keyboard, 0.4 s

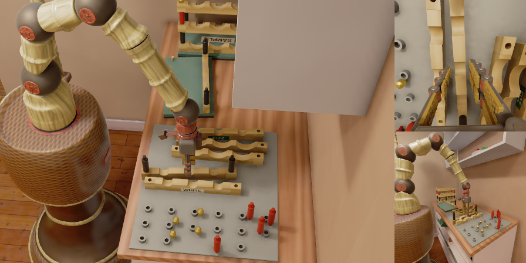R -39 1411 1062, 0 100 0, 1 0 100, 38. Base. Camera 1484, 0 76 65, 100 1 0

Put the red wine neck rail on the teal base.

> d1 f34
